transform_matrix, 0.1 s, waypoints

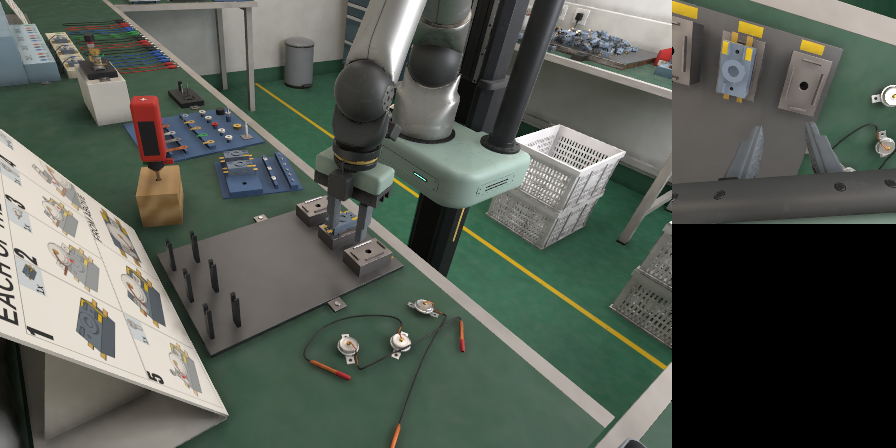R 418 218 94, 0 0 -100, -34 94 0, 42. Base. Camera 772 632 503, -50 -63 -60, -82 57 8
matrix: -0.939 -0.344 0.001 0.418 -0.344 0.939 0.001 0.218 -0.001 0.000 -1.000 0.094; gripper: 0.042
base: 0.000 0.000 0.000

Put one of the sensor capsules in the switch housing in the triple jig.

matrix: -0.874 -0.487 0.001 0.435 -0.487 0.874 0.001 0.242 -0.001 0.000 -1.000 0.094
